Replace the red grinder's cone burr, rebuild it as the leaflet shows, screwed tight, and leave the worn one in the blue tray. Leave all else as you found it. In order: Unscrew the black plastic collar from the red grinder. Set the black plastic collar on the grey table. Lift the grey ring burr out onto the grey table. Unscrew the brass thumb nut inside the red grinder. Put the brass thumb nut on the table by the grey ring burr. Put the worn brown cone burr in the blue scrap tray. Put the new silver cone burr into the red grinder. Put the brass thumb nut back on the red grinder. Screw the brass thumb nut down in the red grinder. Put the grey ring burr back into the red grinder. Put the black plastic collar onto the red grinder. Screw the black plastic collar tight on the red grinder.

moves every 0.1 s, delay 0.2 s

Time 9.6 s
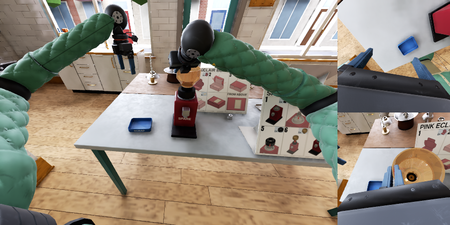C536 R510540385483560578598501521007e635553330 L446547405500600500568500427110e350546344

R507475496500503500500 L540498488e517473511
R515469494500505500500 L549498486500499500500e522467513
R531474488500507499500 L555498484e528473518
R547484481501508499500 L555499484500499500500e533485523
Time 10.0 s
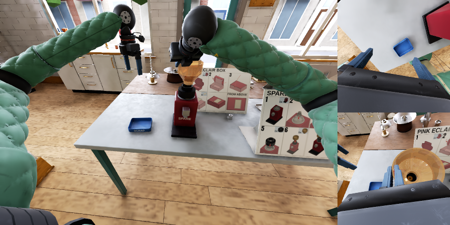C536 R512532385485560578598501519007e635549330 L457548402500600500568500427110e353540346

R556492478500508500500 L556500484e537493526
R556494478500508500500 L555499484e538494525
R555495479500508500500 L554500484e539495524
R555494478500508500500 L554499484501499500500e542495524
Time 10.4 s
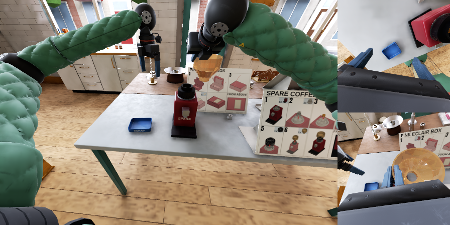C536 R530527378493560580600501508007e645544322 L480548396500600500569500428110e365531354

R556494477500508500500 L555500484e544494523
R556494477500508499500 L555500484e546495522
R556494478500508499500 L554501484e546495520
R555494478499507500500 L552501485500499499500e548498519
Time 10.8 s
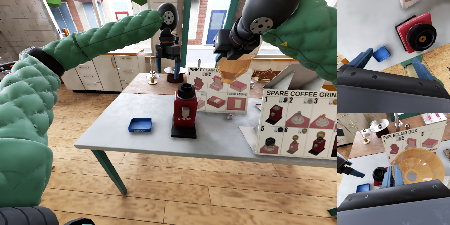C536 R552525369502560580600501497007e660545307 L501548390499600500570501429110e381527362

R554494479499507500500 L542501488e539498514
R551494479500507500500 L529501491
R539495483500506499500e521504463 L515499494
R525496489500504499500e515504474 L505499497
